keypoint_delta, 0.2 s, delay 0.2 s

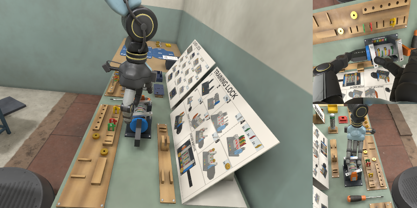R -38 353 498, -1 100 2, 20 -2 98, 62, tips 0 -50 175, 30 124 158, 0 35 163, -30 124 157. Camera 487, 7 54 84, 99 -12 0

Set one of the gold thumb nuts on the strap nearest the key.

R473533469543499528452501466t500518483i500501499m500491497r500500499
